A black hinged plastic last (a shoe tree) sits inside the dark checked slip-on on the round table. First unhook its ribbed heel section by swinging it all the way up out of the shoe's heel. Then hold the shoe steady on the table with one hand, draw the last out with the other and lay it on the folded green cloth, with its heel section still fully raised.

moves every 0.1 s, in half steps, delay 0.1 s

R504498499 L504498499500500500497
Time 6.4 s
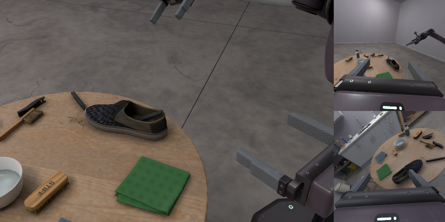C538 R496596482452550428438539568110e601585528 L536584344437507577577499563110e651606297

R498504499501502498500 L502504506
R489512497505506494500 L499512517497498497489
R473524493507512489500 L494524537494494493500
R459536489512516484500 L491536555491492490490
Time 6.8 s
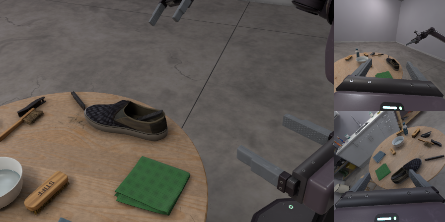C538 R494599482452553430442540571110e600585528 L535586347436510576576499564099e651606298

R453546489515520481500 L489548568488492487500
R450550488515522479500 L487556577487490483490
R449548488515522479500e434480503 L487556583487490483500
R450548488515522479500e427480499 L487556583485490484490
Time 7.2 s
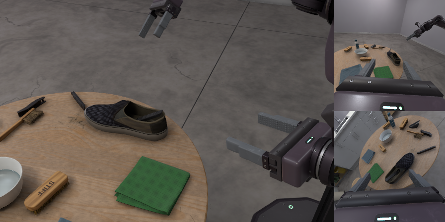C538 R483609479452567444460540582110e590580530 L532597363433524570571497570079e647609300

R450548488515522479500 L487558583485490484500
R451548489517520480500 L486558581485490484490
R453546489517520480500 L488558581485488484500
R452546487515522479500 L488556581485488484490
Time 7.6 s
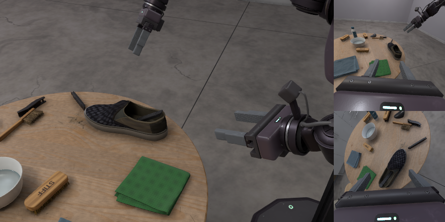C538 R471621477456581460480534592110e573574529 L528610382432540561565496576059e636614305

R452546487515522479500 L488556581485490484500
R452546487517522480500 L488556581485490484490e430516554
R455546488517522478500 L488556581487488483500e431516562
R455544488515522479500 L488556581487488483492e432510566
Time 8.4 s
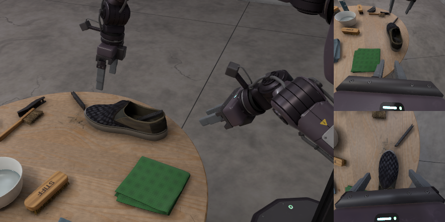C538 R448643472479597493520512597110e534565506 L522635417437567539552499585028e608619329

R466532489514516483500 L501512518496496495500
R477520492509512489500
R488510495505508496500 L504498501
hold
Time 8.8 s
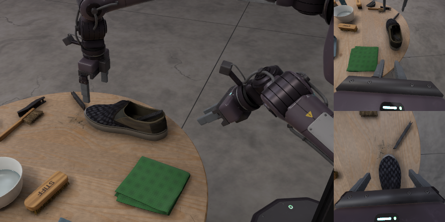C538 R440650469490599503532501595110e520567483 L521638420438570536550500586028e604618334

R505496503500500500500
hold
hold
hold
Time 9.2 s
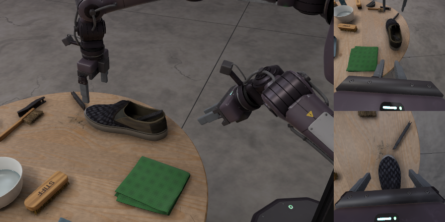C538 R440650470490599503532500595110e519567480 L521638421438570536550500586028e604618334

hold
hold
R508496498 L506496498
R510494497
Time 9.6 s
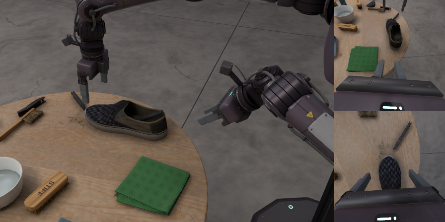C538 R440650470490599503532500595110e519567480 L521638420438570536550500586028e604618334

hold
hold
hold
R506510500
R506524500
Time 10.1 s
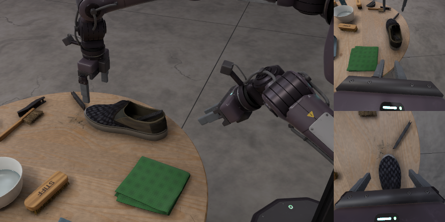C538 R441650469490599503532500595110e519567481 L522637420438570536550500586028e604618334

R504546499
R504564499
R506568498
R504562501
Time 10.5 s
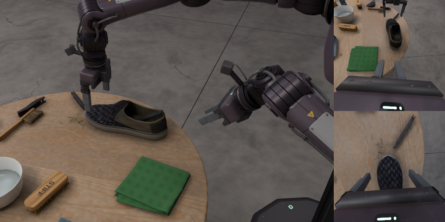C538 R441660469490599503532500595110e519572479 L522637420438570536550500586028e604618334

R506554498
R506544500
R506532498
R504522499
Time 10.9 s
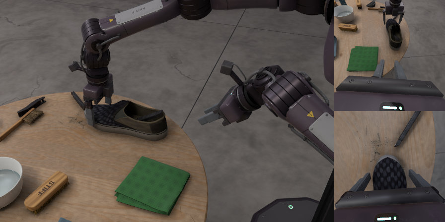C538 R441673469490599503532500595110e518578474 L522637420438570536550500586028e604618334

R506510500
hold
R506496500
R506496498500500500494
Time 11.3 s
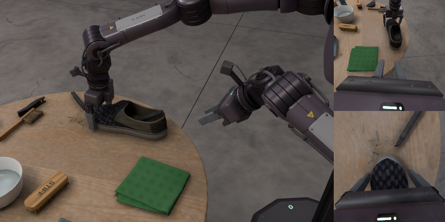C538 R441677470490599503532500595110e518581472 L522637420438570536550500586028e604618334

hold
hold
hold
R506496500501500502494
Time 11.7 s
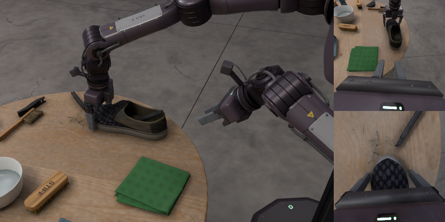C538 R441677469490599503532500595105e518581472 L522637420438570536550500586028e604618334

hold
R506496500500500500494
hold
R508496500500500500494
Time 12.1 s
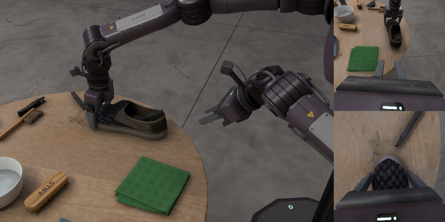C538 R441676469490599503532500595097e518581472 L522637420438570536550500586028e604618334

hold
hold
R508496500500498500504
hold
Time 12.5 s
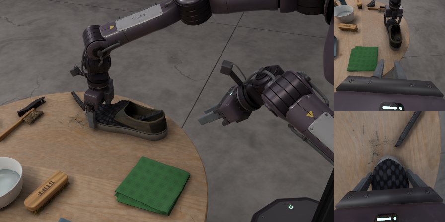C538 R441676470490599503532500595098e518580473 L522637420438570536550500586028e604618334

hold
R506496500500500500504
hold
hold
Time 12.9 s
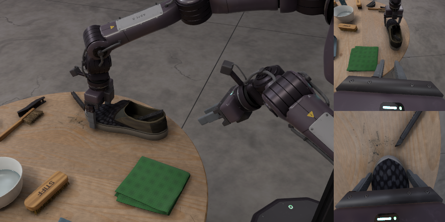C538 R441676470490599503532500595099e518580473 L522637420438570536550500586028e604618334

hold
R515498494
R525498486500502500500
R543498475499506498504
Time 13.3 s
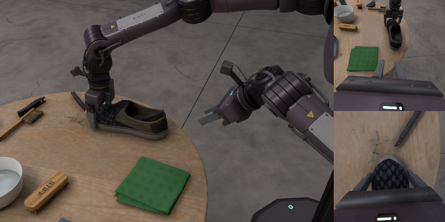C538 R442676469489599504532500595099e518580474 L521637420438570536550500586028e604618334

R560498463499508498500e511484545
R572496456499510498500e513484544
R579498451499510496500e518496539 L504500499
R580498451499510496500e515500529 L500506500
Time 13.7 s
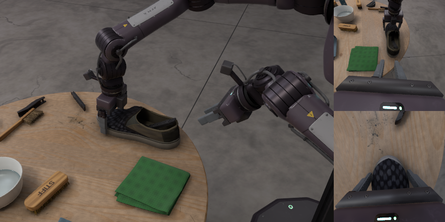C538 R454676461488599505539500592099e522576487 L522637420438570536550500586028e604619334

R580498453499510496500 L497516503
R570496456499510496500 L493528504
R560496462499508498500 L493536504
R542496473500506500504 L491540505
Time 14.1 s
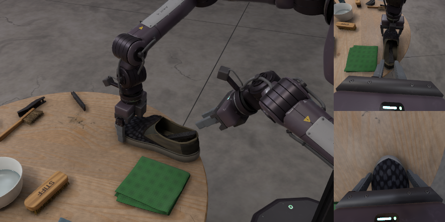C538 R469676452490599505546500589100e525576493 L520642421438570536550500586028e604619334

R527496484 L492540507
R514496492 L493530506
L497518503
L501508502
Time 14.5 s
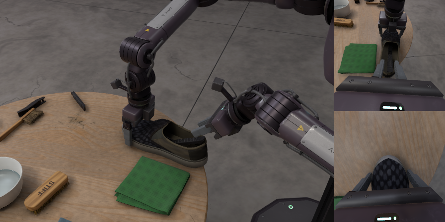C538 R474677448490599506548500588100e526576494 L518650422438570536550500586028e605619333

hold
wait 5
R502494499
R501494502
hold
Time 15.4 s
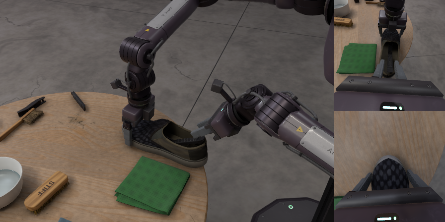C538 R474677449490599506548500588100e526576494 L517651422438570536550500586028e605619333

L504498501
hold
L502500501
L502508501
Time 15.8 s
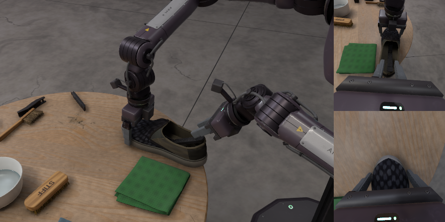C538 R473676449490599506548500588100e526576494 L518651423438570536550500586028e605619333

L501518504e504506505
L502528506
L500534508
L498528507501498502500
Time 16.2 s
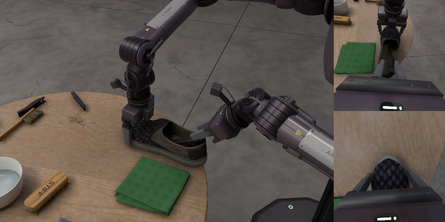C538 R473676449490599506548500588100e526576494 L517655424438570536550500586028e605619334

L499520502
L500510500
L502506499500500500496
hold
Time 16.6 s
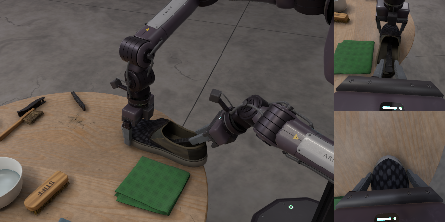C538 R473676449489599506548500588100e526576494 L517659425437569536550500587028e605620334

L501506498498500499496
hold
hold
L501506496498500501496
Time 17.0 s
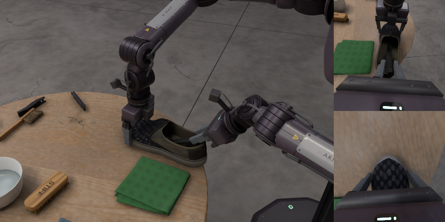C538 R473676449490599505548500588100e526576494 L517659425438569537550499587024e605620334

hold
L502500499498500501496
hold
L504498499500498500496
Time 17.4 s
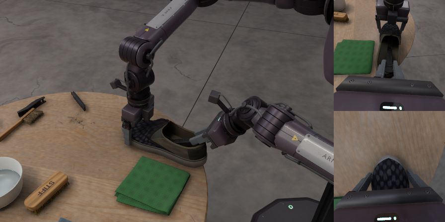C538 R473677449490599505548500588100e526576494 L516660425438569536550500586021e605620334

L504498499500498500505
L502498499500500500500
R504496499
hold
hold
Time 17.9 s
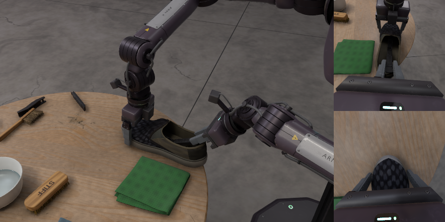C538 R473676449490599506548500588100e526576494 L516660425438569536550500587020e605620334

L499490502501500502500
L493478506504500505500
L483464511508500514500
L475458516513500521500
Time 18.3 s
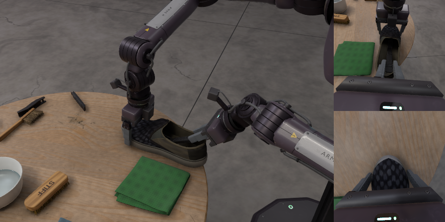C538 R473676449490599506548500588100e526576494 L515658425436568537550500587021e604619335

L475462516512500519500
R510498493500500500500 L477468513510500518500
L484482511
R514494490
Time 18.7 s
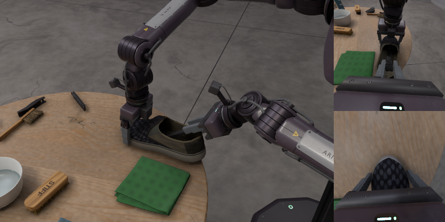C538 R472677450490599505548500588100e526576494 L511652427430559540550500587021e603618333

L492496507504500505500
hold
L491498505504500505492
L488494508505500509500
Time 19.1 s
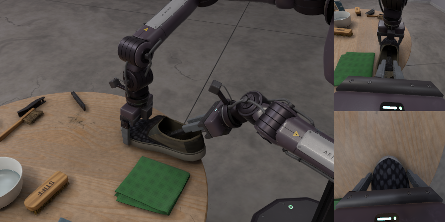C538 R472677450490599505548500588100e526576494 L511651428429558541550500587020e603617333

L481490512508500512500
L468486520512500519500
L455480526516498525500
L446486530517498528500
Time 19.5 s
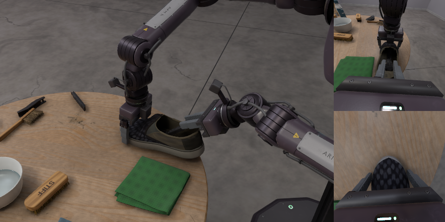C538 R471677451489599506548501588100e526576495 L509648430425550543550500586021e603617333

L444494529517500528500
L454502522513500523500
L471502515507500517500
L490504503505498509500
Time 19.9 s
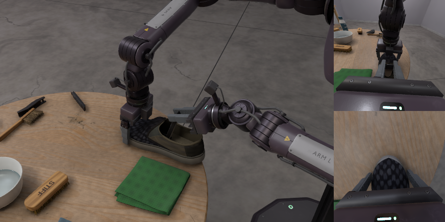C538 R472677450489599506549500587100e526576495 L500646434419534547550500586021e601617337

L508506493
R515492487 L525506484501500502500e517512489
L532508482497500497500e518508482
L519516492491500484500
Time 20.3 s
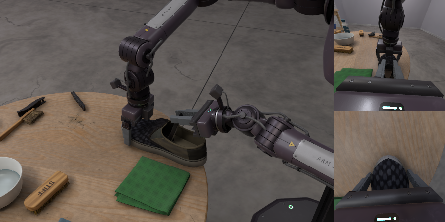C538 R473676449490599505548500588100e526576494 L503646432418531547550500587020e603619335

L497524503484500473500
L484522511480500468500
L481518512480500466500
L476520511480500466500
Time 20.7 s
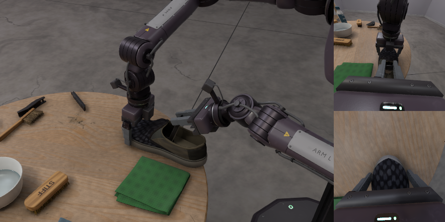C538 R474677449490599505548500588100e526576494 L502648433424549543550500587020e601617337

R503494497 L474522512480500468500
L480526510484500473500
L485526506489500483500e471476544
L490526503495500489500e482482524
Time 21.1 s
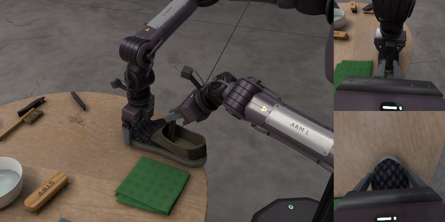C538 R474677449490599506549500587100e526576494 L498648435436568537550500587020e593612349

hold
hold
hold
hold
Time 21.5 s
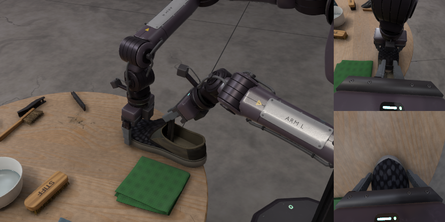C538 R473677449490599506549500587100e526576494 L498648436438570536550500587020e590610351

R505494494 L499526498e487480500
L499526498e475460493
R505494494 Le471450492
Le472448496
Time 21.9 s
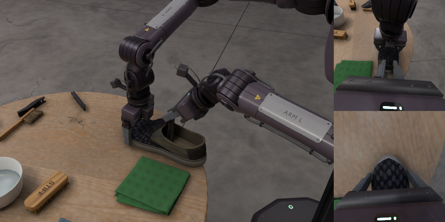C538 R473677449490599506549500587100e526576494 L497648436438570536550500587020e588605349

Le475448501
Le476446505
L503522495497500497500e481454506
L510512491494502493500
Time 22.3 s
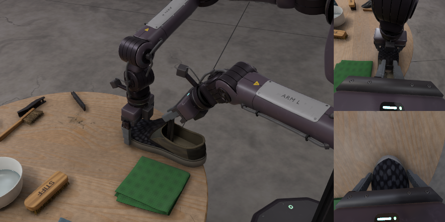C538 R473677449490599506549500587100e526576494 L497648436438569536550499587020e582593347

L519498486492502488500
L528480481489500483500
L532462482487500479500
L535452485487500477500
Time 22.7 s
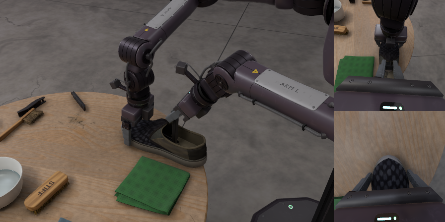C538 R473676449490599505548500588100e526576494 L501646433445577532550500587020e580588347

L540452482486500475500e484448530
L546450478487500477500
L550448473491500484500e494456500
L557446468496500493500e500454473
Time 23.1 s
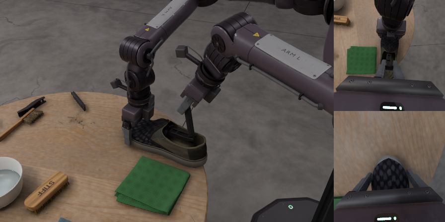C538 R473676449490599505548500588100e526576495 L510636429460589523550500587020e578578350

R503496497 L554438470e504442457
L539430478501500504500e507430460
Re496500493 L526432488504500505500e509432472
L513446496504500507500e509440483
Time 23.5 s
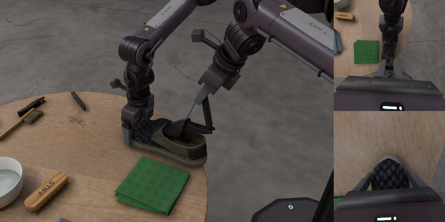C538 R473676448491599505548500588100e526575494 L519623423462590522550500587020e579566343

L508466500e509464487
Le504484493
hold
L502496501
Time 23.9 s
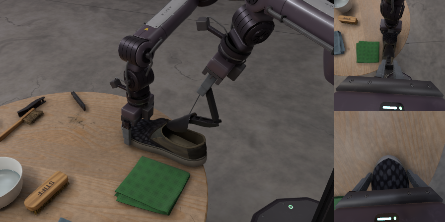C538 R473676449491599505548500588100e526576494 L520617422461589523550500587020e580556340

hold
L502500501504500505500
L506514498504500507500
L508530498507500510500
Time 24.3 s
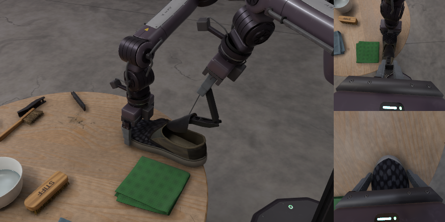C538 R473676449490599505548500588100e526576494 L520618422459588523550500587020e580556340

L505548496508500514500
L500560500510500518500
L492560507512500519500
L484556511513500523500
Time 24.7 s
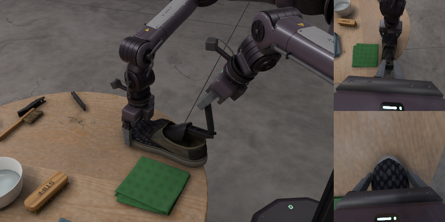C538 R474676449490599505548500588100e526576494 L520630423449581529549500587020e582564334

L482554516514502525500
L479554514514502525500
L479570514513502523500
L477582513509502516500
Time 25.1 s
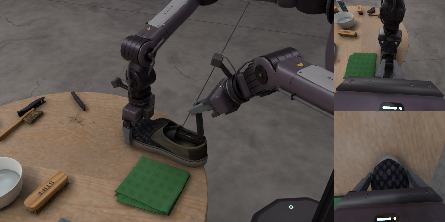C538 R474676449488599505548501588100e526576495 L514635426433564538549500587021e584574329

L481588512502504508500
L487580512499504502500
L475516516504500505500
L488508510
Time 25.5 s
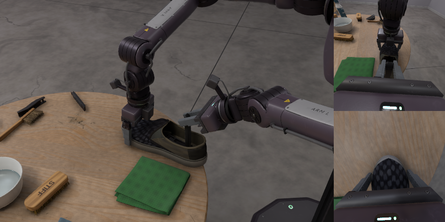C538 R473677449491599505548500588100e526576494 L508647430427554542550500587020e584582331

R504494499 L495506506499502498500
hold
hold
hold
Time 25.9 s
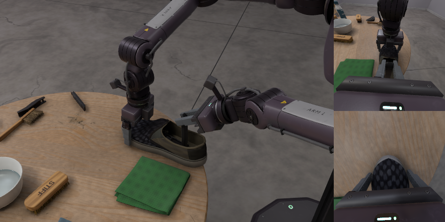C538 R473677449491599505548500588100e526576494 L506647431426553542550500587020e584582333

L504504499499500496510
L504504499499500496507
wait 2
L502498499500500500500
L508504498501500502500
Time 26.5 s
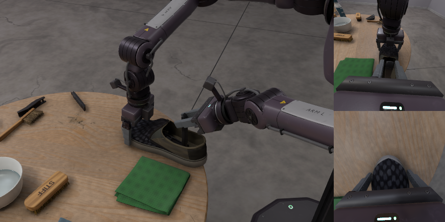C538 R473676449490599505548500588100e526576494 L506648431427554542550500587027e584583333

L509506495501500502473
L505502496
hold
hold
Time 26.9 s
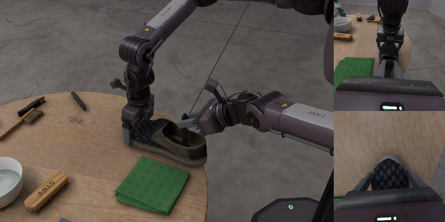C538 R473676449490599505548500588100e526576494 L507649430426553542550500587020e584583333

L502504499499500498500
L501512502496500493500
L495520506492500488500
L488526508487502479500
L486528508483502472500
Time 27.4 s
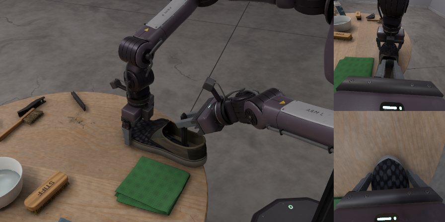C538 R473677449491599505548500588100e526576494 L506649431428555541549500587020e583583334

L489528505484500475500
L495526504489500483500
hold
hold
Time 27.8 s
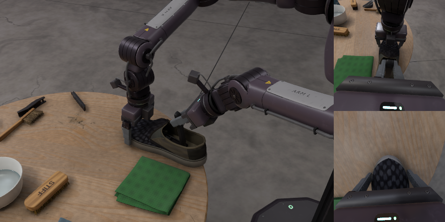C538 R473677449491599505549500587100e526576494 L503650433436568536549500587020e580582341

hold
L503512497496502493500
L501500498492500488500
L503482497490500482500
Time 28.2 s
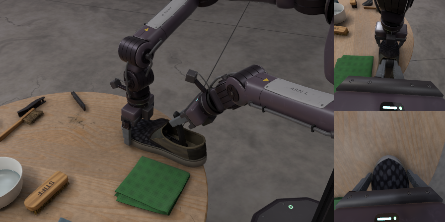C538 R473677449491599505548500588100e526576494 L502651433438569536550500587020e580582342

L511464495487500479500
L524452489485498477500
L537450483484498475500
L546452478487500479500
